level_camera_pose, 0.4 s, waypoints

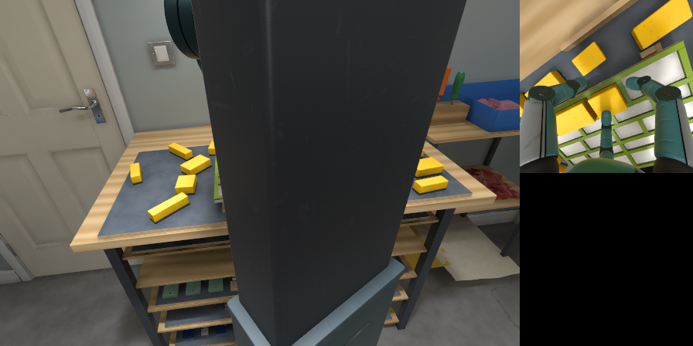R 77 419 890, -3 98 20, 58 18 -79, 68, tips 0 -42 153, 37 21 153, -37 21 153. Base. Camera 1404, -3 55 83, 100 5 0
R519605473497598520558518421068t500500500i500500500m500500500 B500500500

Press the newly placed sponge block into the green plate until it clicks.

R520608475497598520558518421069
